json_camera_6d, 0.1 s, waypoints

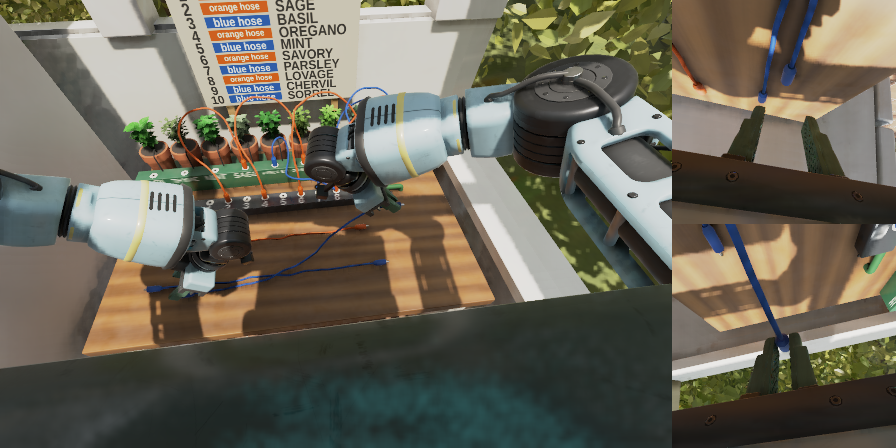R 121 -44 610, 66 33 68, -17 -81 56, 13. L -332 127 597, -70 52 48, 18 79 -59, 40. Base. Camera 620, 0 -60 -80
{"right": {"position": [0.121, -0.044, 0.610], "rotation": [-0.734, 0.486, 0.473, -0.173, -0.808, 0.563], "gripper": 0.013}, "left": {"position": [-0.332, 0.127, 0.597], "rotation": [0.688, 0.331, 0.646, 0.177, 0.787, -0.591], "gripper": 0.040}, "base": [0.000, 0.000, 0.000]}

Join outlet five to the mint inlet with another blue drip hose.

{"right": {"position": [0.121, -0.042, 0.611], "rotation": [-0.734, 0.487, 0.473, -0.173, -0.808, 0.564], "gripper": 0.000}, "left": {"position": [-0.332, 0.130, 0.601], "rotation": [0.690, 0.330, 0.644, 0.176, 0.787, -0.591], "gripper": 0.040}, "base": [0.000, 0.000, 0.000]}
